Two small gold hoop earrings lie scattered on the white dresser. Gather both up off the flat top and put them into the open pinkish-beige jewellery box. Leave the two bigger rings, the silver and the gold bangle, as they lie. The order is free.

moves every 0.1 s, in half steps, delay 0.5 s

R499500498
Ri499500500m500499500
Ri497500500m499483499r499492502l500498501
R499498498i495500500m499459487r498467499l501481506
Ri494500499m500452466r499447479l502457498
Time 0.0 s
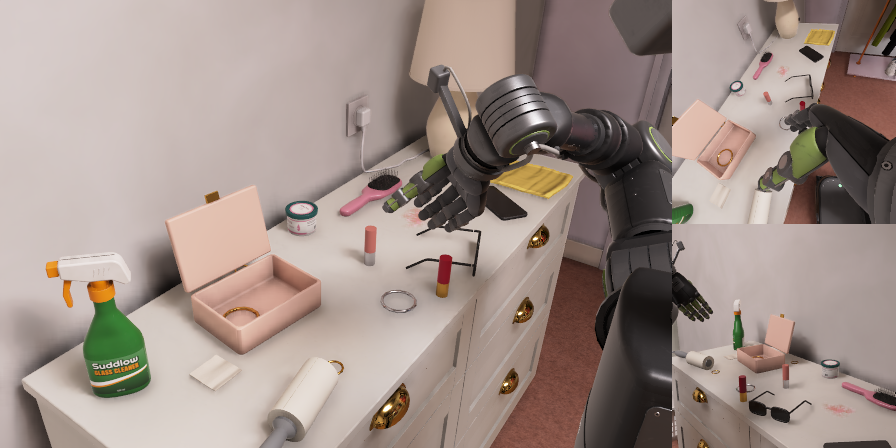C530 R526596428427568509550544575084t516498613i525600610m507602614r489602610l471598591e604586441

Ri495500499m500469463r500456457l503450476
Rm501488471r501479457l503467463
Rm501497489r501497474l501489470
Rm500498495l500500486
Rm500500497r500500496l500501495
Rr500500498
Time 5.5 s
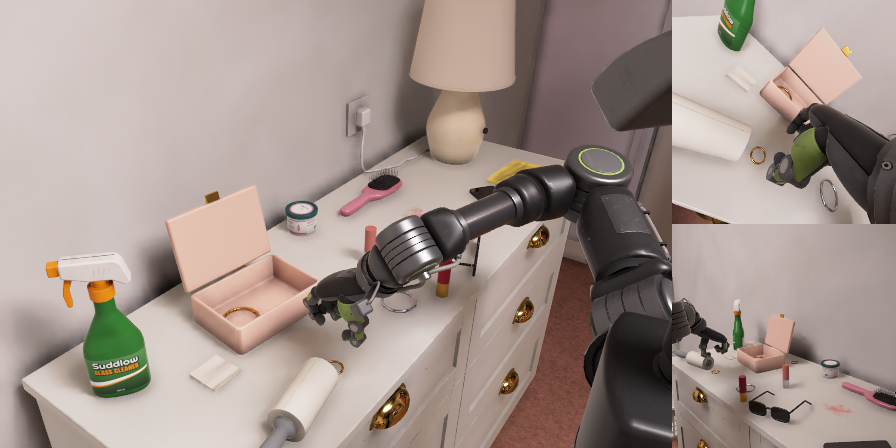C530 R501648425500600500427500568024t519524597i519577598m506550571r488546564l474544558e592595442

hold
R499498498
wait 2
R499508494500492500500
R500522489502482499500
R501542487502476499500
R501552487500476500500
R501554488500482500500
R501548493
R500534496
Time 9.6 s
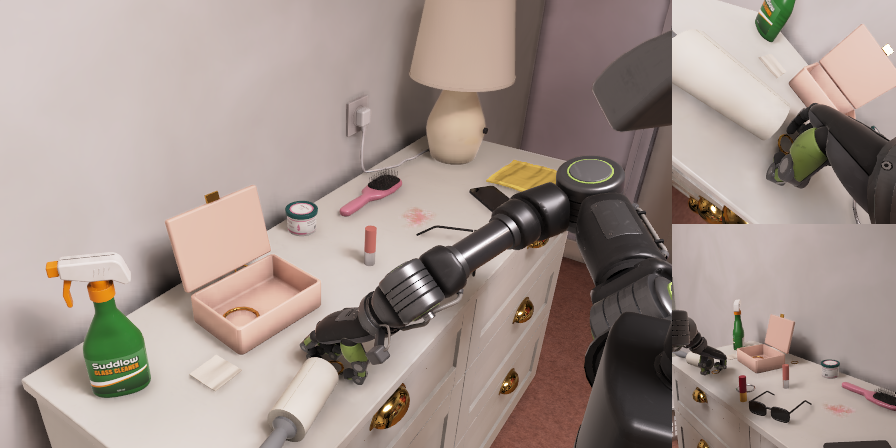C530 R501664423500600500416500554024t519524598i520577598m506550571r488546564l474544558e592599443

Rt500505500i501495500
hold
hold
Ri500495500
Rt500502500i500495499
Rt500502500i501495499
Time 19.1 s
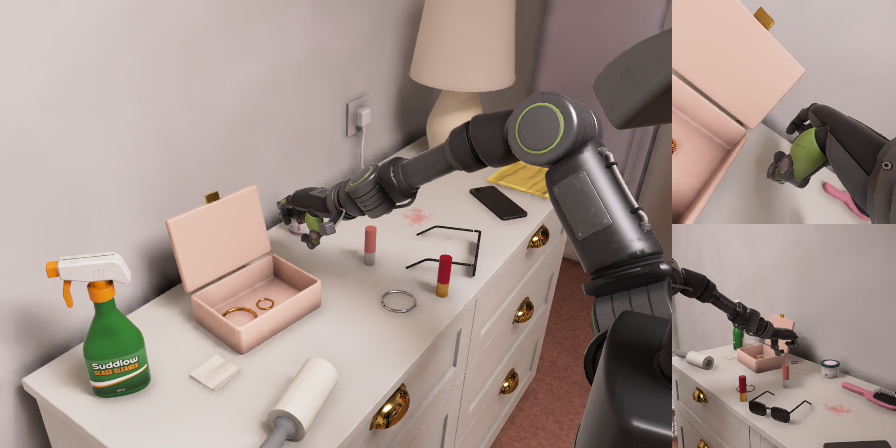C530 R485644493475595518429469564022t519525598i520576598m506550571r488546564l474544558e567570426

R504526514474478496500
R501524508480482500500
R502520504487488501500
R502510499494494501500
hold
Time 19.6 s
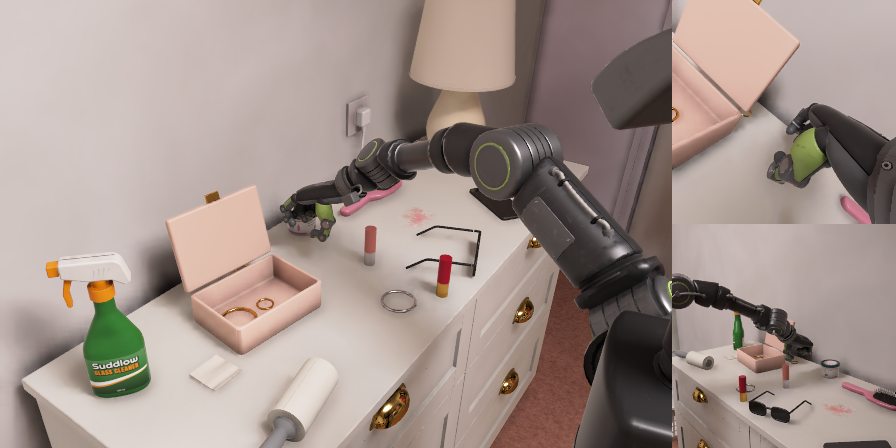C530 R487649499480597490414487549022t519525598i520576598m506550571r488546564l474544558e558585432

hold
hold
hold
hold
hold
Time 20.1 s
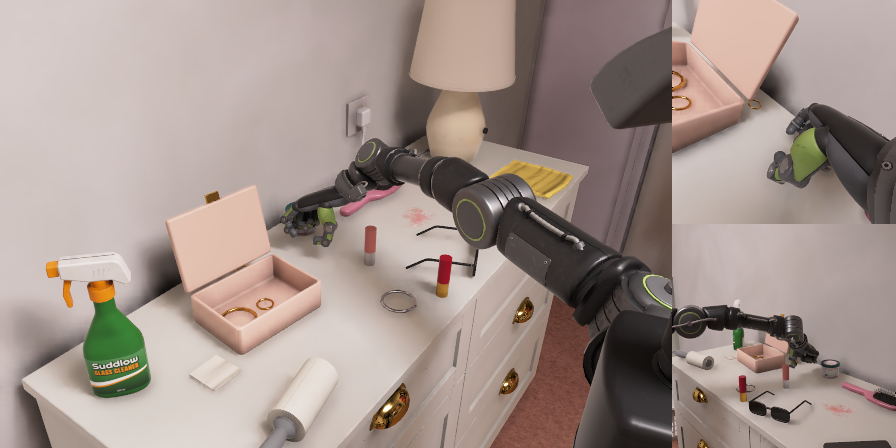C530 R488654501482596478410493542022t519525598i520576598m506550571r488546564l474544558e557603436

R503496497
hold
hold
R501496497
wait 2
Rt504502501i500503501m500500501
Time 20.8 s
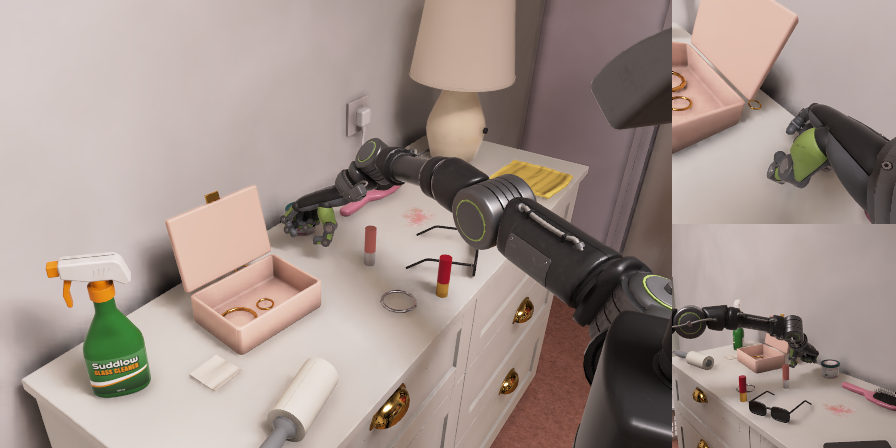C530 R488654500482596478410493542022t519525598i520576598m506550571r488546564l474544558e557602436

R501498497t522514502i500518505m499502514r500500507l500500502
Rt538531496i502534503m498529537r498510529l499502514
Rt538546484i506546491m498571531r495546541l491523533
Rt518553472i508535487m499585505r493580520l485556526
Rt498542474i507518489m500563484r495576494l483564505
Rt490524484i504507493m501522488r499539487l489542491
Rt493508495i502503497m501503497r501509494l497514492
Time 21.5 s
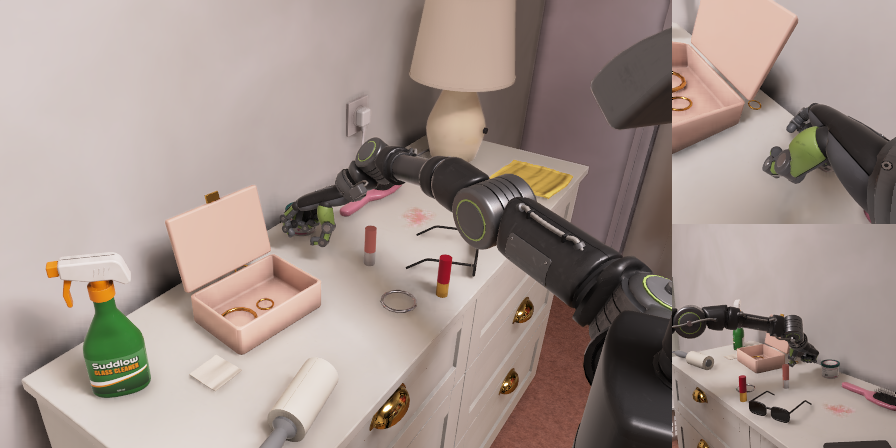C530 R488654501482596478410493542021t540537600i519594603m505553588r488546574l474543562e557602436

Rt495499504i502496505m500475514r501492505l499503497
Rt492491512i502486512m500433509r503454513l503481509
Rt485485515i502482514m501416476r505423490l511448502
Rt480485512i501482511m501439454r505431459l515439477
Rt485487508i500488506m501476458r503463453l511458463
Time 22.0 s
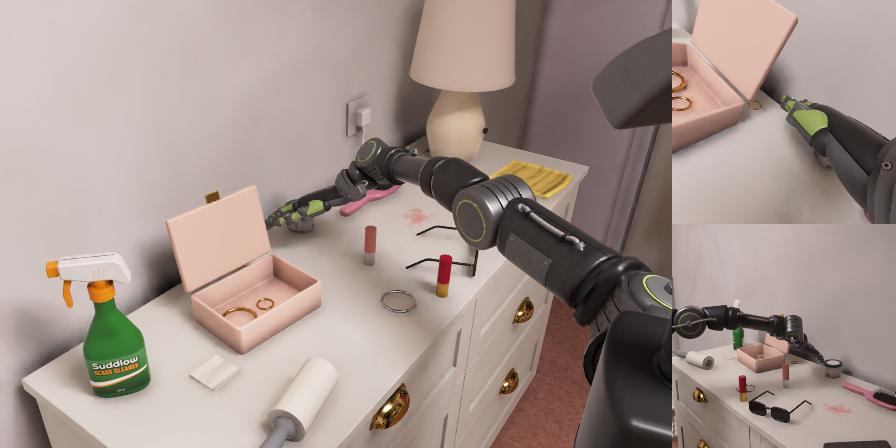C530 R488654501482596478410493542025t557591571i528630589m505634597r482626594l457606583e557602436

Rt491494502i500492504l506486471
Rt497496501m500500494l503499487
Rt498498500r500500497l501500495
R494504492503498503500m500500499r500500498
R481514482510494507500
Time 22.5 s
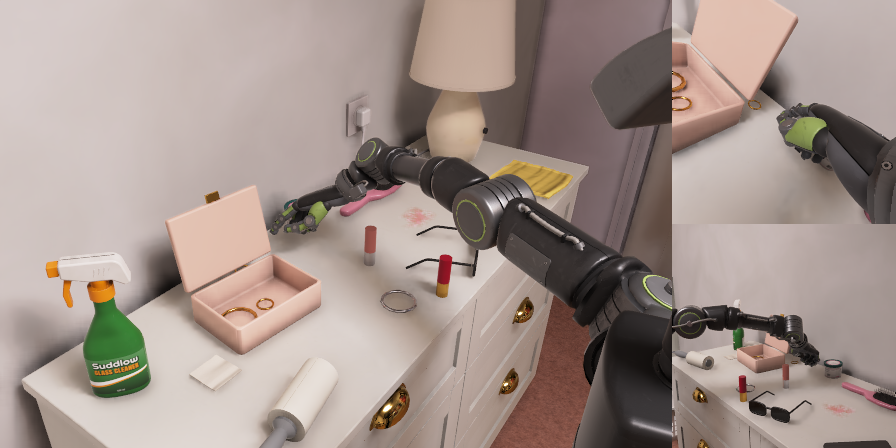C530 R488654501482596478410493542000t537575587i530608605m506547569r488544568l471543568e557602436

R468522473514490511500
R461526467517486512500
R461524472518484510500
R461520478517482508500
R465514481516484506500
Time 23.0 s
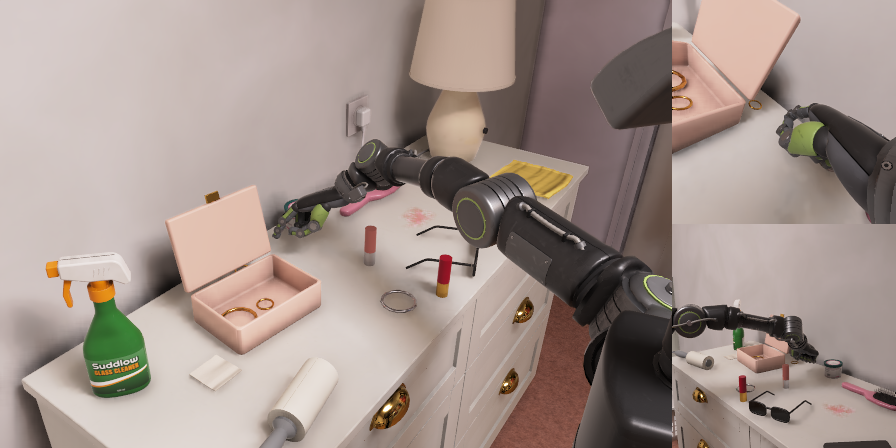C530 R486655500480596480409490540000t533571588i530604607m506547563r488544558l473542554e557600435

R472512482512486503500
R477508484508490503500
R483510486505494502500
R487508491503496503500
R492508493
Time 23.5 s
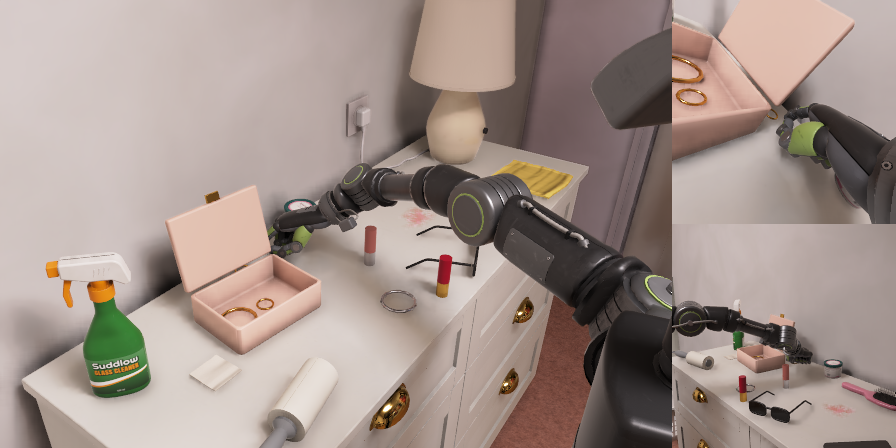C530 R476661494475596491406478525000t533571588i530604607m506546562r488543557l473542554e554602434

R496508495
R498508496503500501500
R499506498
R501502497
hold
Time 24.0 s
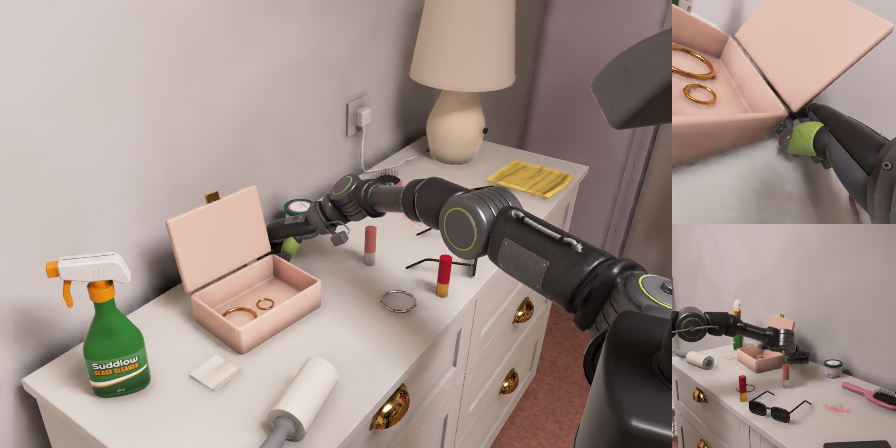C530 R471664491474596494405475519000t533571588i530604607m506546562r488543557l473542554e552606433

hold
hold
R506498499497504499500
R512496501497508497500
R517494503497512497500
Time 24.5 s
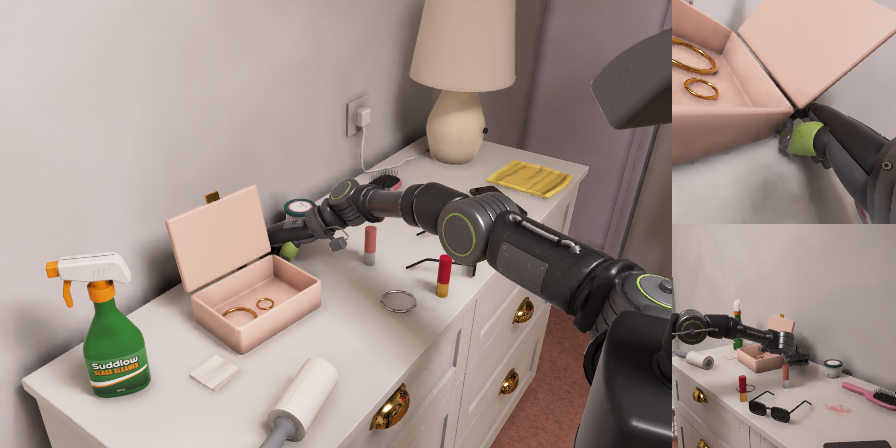C530 R471666491473596495405475518000t533571588i530604607m506546562r488543557l473542554e552607433

R521494502498514495500
R525494502497518493500
R529492500496522491500
R531492497496526491500
R532492494498526490500
R533492491498526490500
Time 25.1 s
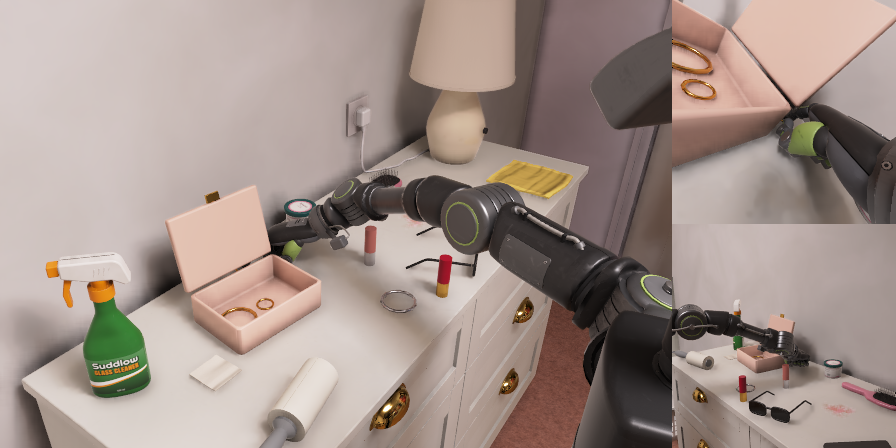C530 R474665492475597494406477526000t533571588i531604607m506546562r488543557l473542554e554601434

R533492491498526490500
R534492489500528489500
R531492486499528487500
R528492485499526487500
R525492487501522488500
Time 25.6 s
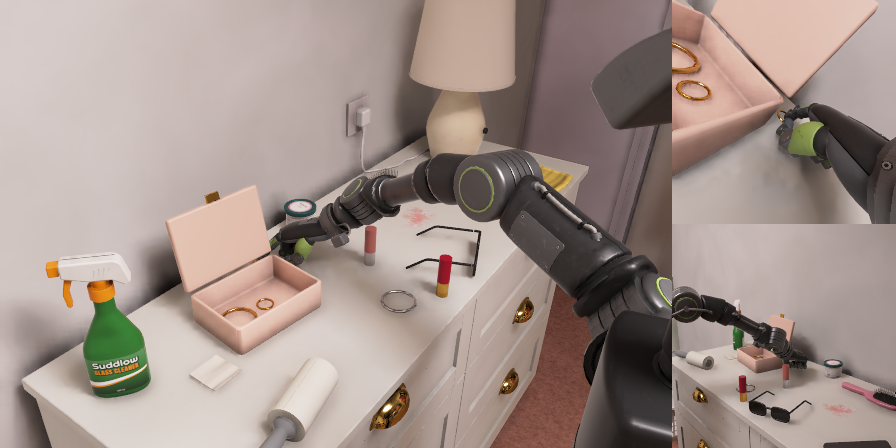C530 R482664492481598496412485546000t533571588i531604607m506546562r488543557l473542554e556587431

R520494486500518491500
R517494488500514491500
R510488493
R501478497
R491468504500500496500
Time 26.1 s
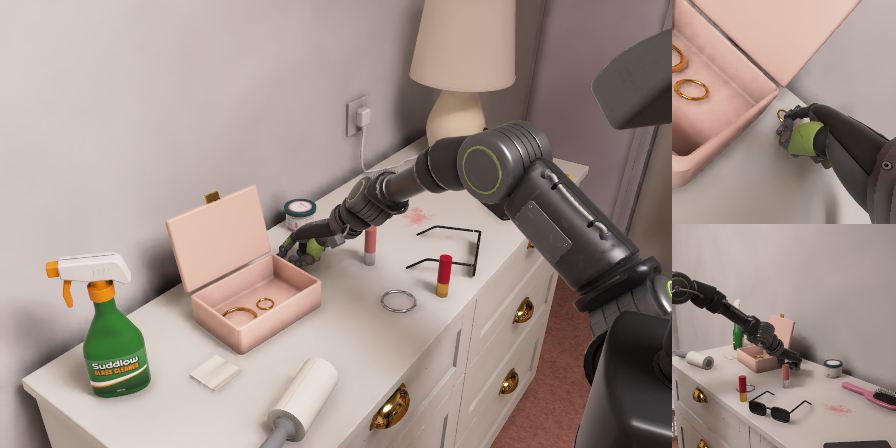C530 R489663489490599498424493565000t533571588i531604607m506546562r488543557l473542554e554577424

R479460512501498493500
R459464521503496492500
R445472529503494492500
R445484529
R455492522
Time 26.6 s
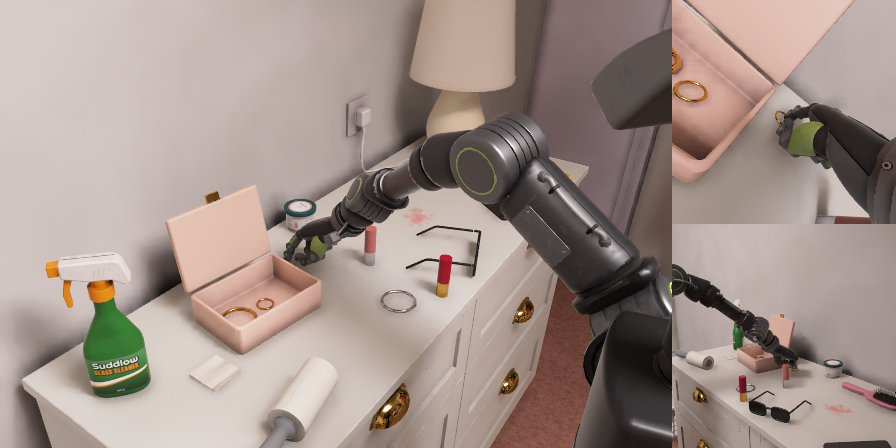C530 R491659489494600499429497570000t533571588i531604607m506546562r488543557l473542554e550574418

R476496511
hold
hold
R501496497500500500500
hold
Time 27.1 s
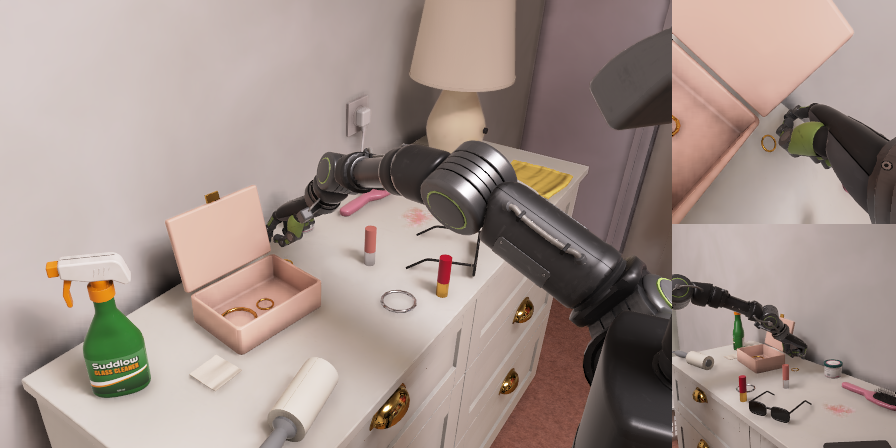C530 R479654495500600500426500568000t533571588i530604607m506546562r488543557l473542554e542586418

hold
hold
Rt500498501i499500500
Rt499487513i496499501m500501501r500500501
Rt494465524i492498502m500502504r500501502l500501501
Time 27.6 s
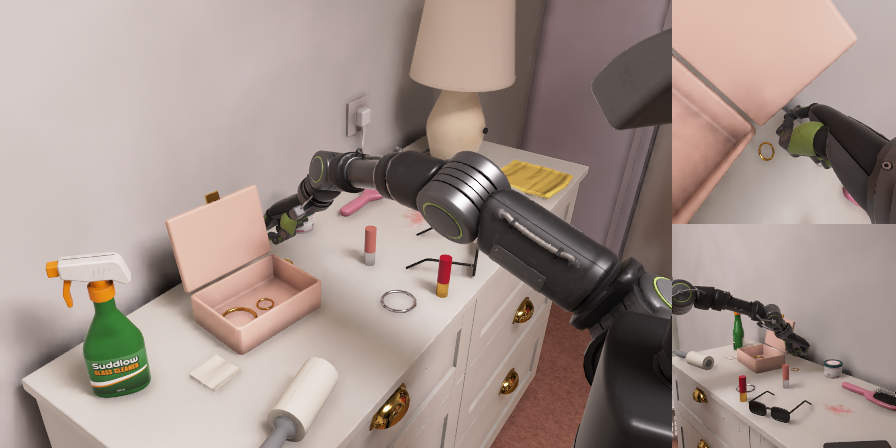C530 R478653496500600500426500568000t533571588i530604607m506546562r488543557l473542554e541588418

Rt488443524i490496501m500502506r500501504l501501502
Rt485445515i492496501m501501505r500502505l501501503
Rt488457503i495498500m500502504l501501503
Ri497499500m500502503r500502503
Rt497489498
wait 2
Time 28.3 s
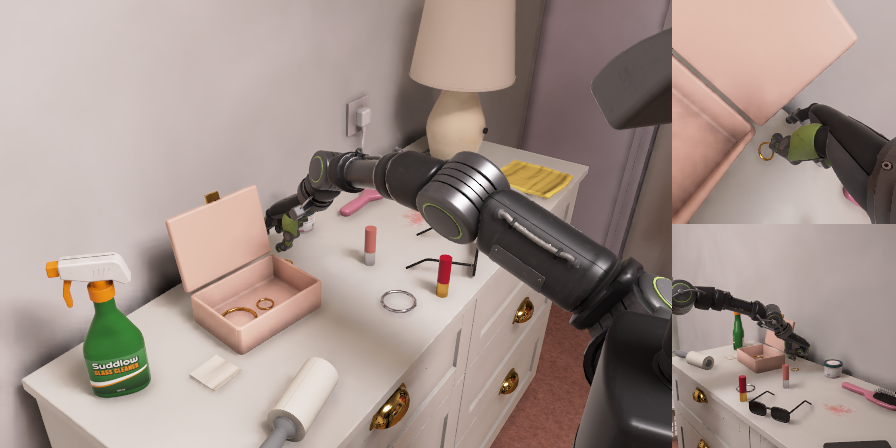C530 R478653496500600500426500568028t526531613i521601609m506548567r488544560l474543555e541588418

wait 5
R499504494t500504500i500493500
R500508489t500509498i501485492
R500506489t500511494i502483488
R499500494t501511490i502488490
Rt502512486i501492495
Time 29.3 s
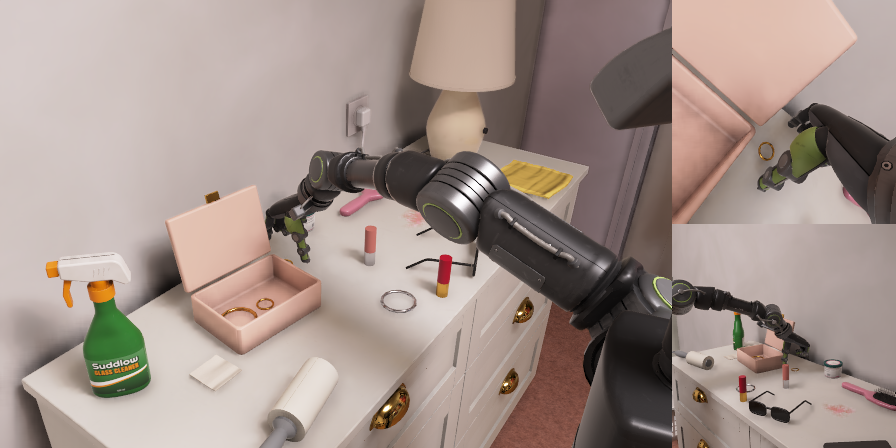C530 R478653496500600500426500568061t517498614i517600609m506550571r488546564l474544558e541588418

Rt501511489i500497499
Rt500510493i500497500
Rt500504501i501494499m500500499r500500499
Rt500501499i500499500m500499500
Rt500501498i500498499
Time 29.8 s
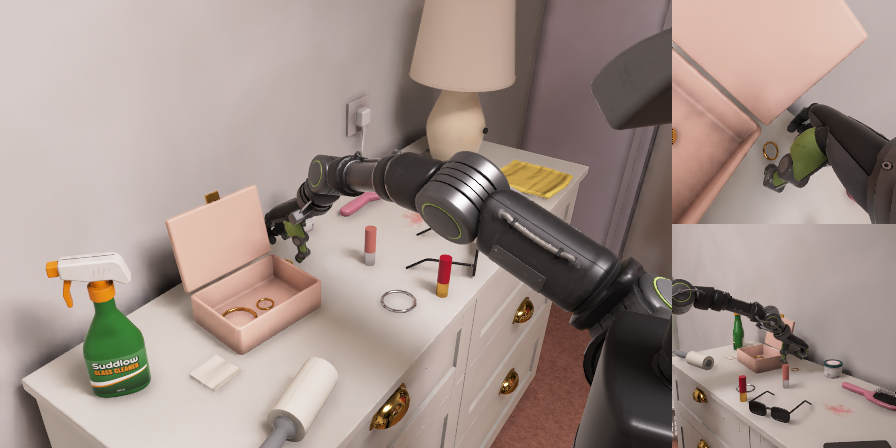C530 R478655494500600500426500568035t518514604i519579598m506550571r488546564l475544558e541588418

R502508499t501511495i501492498m500500499r500500498l500500499
R502528499502502499500t500502499i500501500m500501500r500500501l500500501
R501540497r500500501l500500501
R499538498m500500501
R501530497
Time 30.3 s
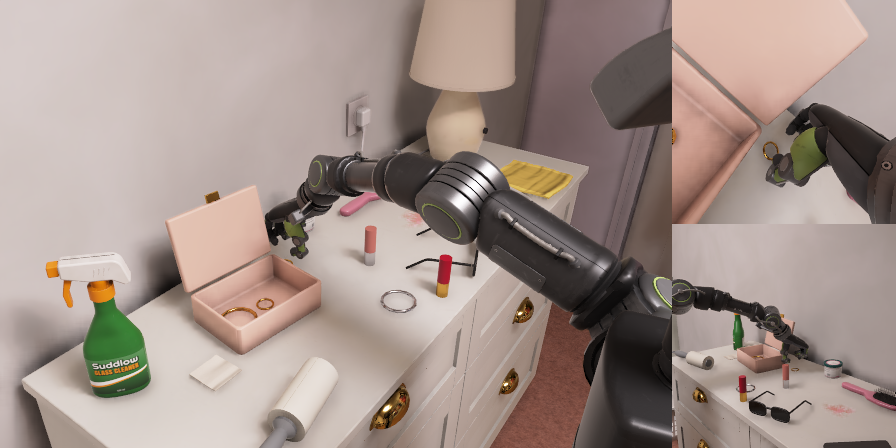C530 R478655494500600500426500568024t518522598i520575597m506550570r488546563l475544558e541588418

R501520497
R501512497
hold
hold
Rt500502501i500498501
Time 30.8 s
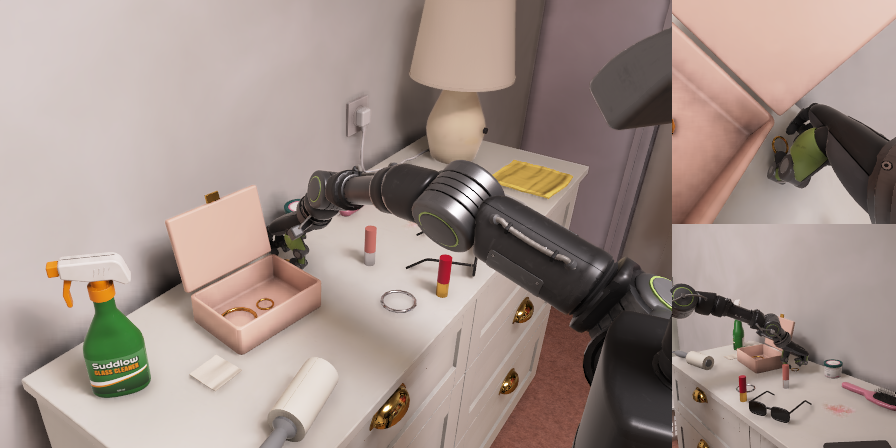C530 R478663495500600501427500568022t518525597i520576597m506550571r488547564l474544558e540592419

Rt500504501i500496501
hold
Rt501504500i501495500
Ri501495499
Ri501495499
Rt500499500i500499500
Rt500502499i500497499m500500498r500500498l500500498
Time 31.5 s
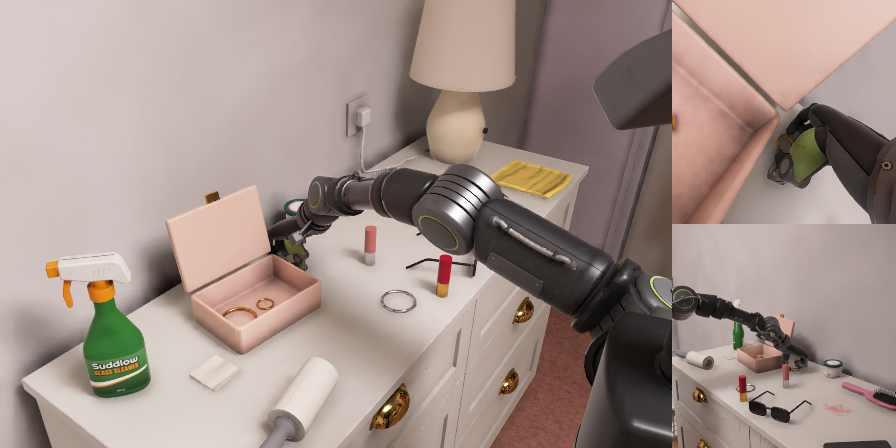C530 R478664494500600501427499568020t518526597i520574598m506550571r488547564l474544558e540592419

Rm500500497
Rt501504499i501496499r500500498
Rm500500497r500500498l500500498
Rr500500498
hold
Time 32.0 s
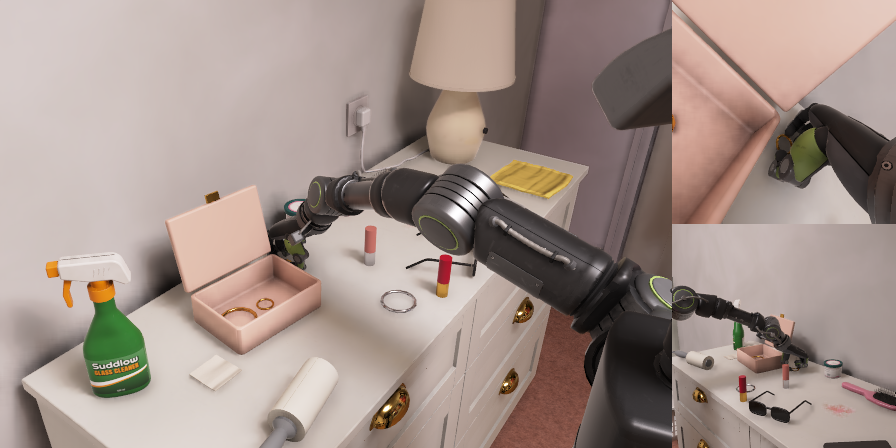C530 R478664495500600501427499568017t518527597i521571598m506550571r488547564l474544558e540593419

Ri500495498m500500497r500500498l500500498
R502500499e496502495
R502492499t500503499i500494498r500500498
R501482497500498500500m500500498r500500498l500501499
R503472497501496502500t500501499i501497499m500500499r500501498
R511466495504492505500m500500501r500501500
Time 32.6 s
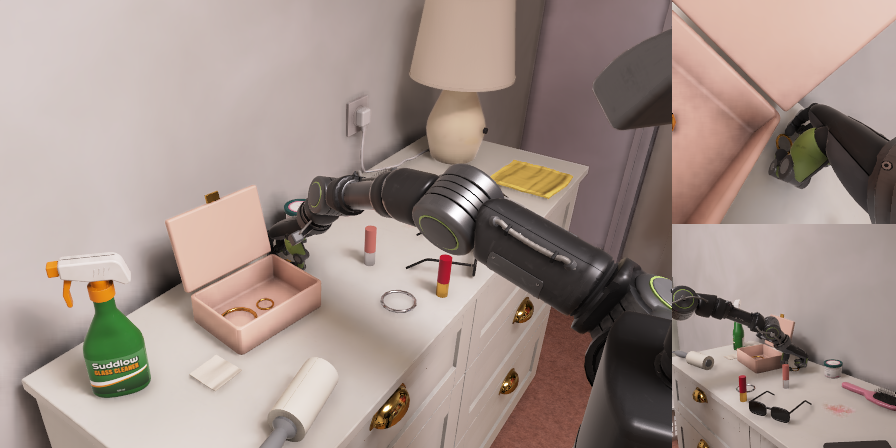C530 R478664494500600501427499568016t519529597i521571598m506550566r488547560l474544555e540592419

R521464493510486508500r500500501
R527464488517480514500m500500502l500500501
R532464483521476517500
R531466477523472516500
R529468472524470513500
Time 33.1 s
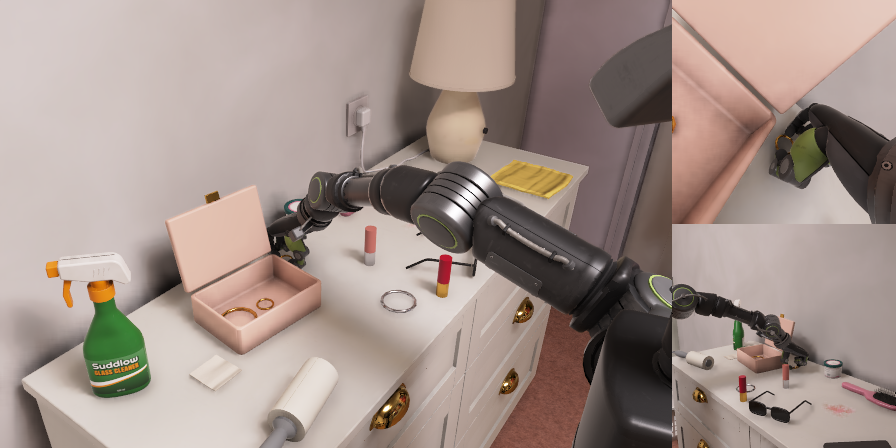C530 R478661495500600501426499567015t519529597i521570597m506550563r488547557l474545553e541589418

R524466465525468511500
R522464461523466507500
R519464459520464504500
R517466455516462497500
R514468454513460494500t500502499
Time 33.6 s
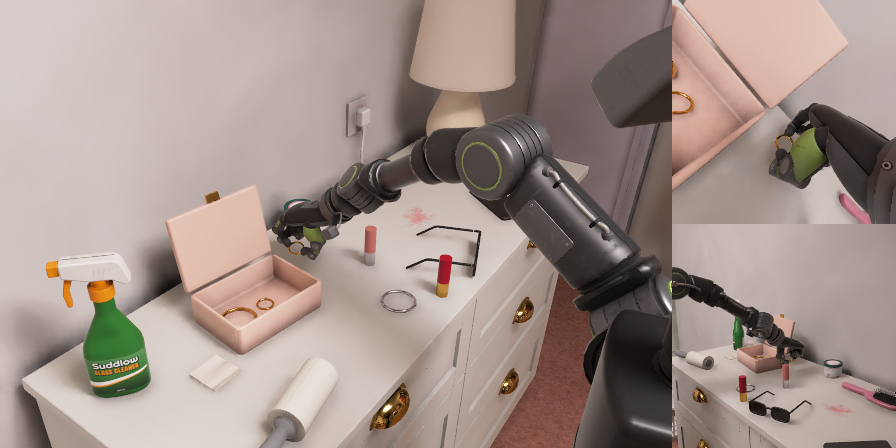C530 R485653492486598515416480550015t519529597i521570597m506550565r488547558l474545554e563573427

R510470454509460491500i500497499
R505472452507460490500i500496499m500500499l500500499
R500474452506460489500t500503498r500500499
R497476449506460489500t500502498
R491478447507462490500m500500499e485484481
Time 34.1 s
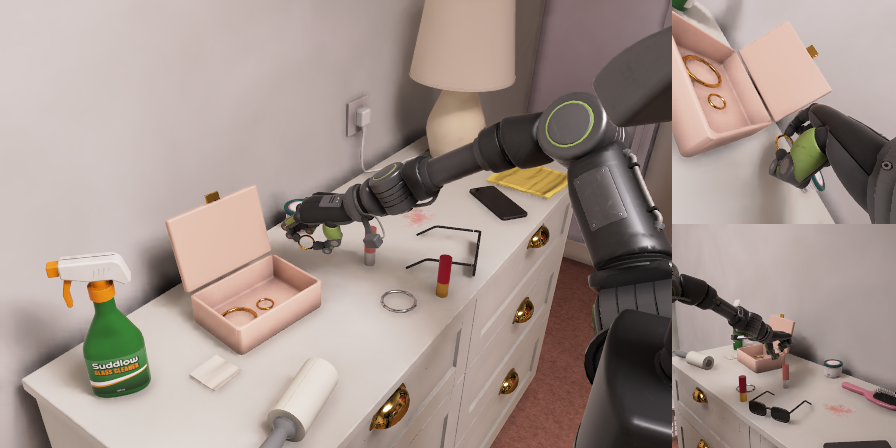C530 R489644482475593526406470518015t519529597i521570597m506550565r488547558l474545554e583570431

R484482446505460491500t500501499i500497499e477488484
R479488448501460488500m500500501
R474494452498462486500r500500501l500500501
R470502454493464484500
R466510458490466483500
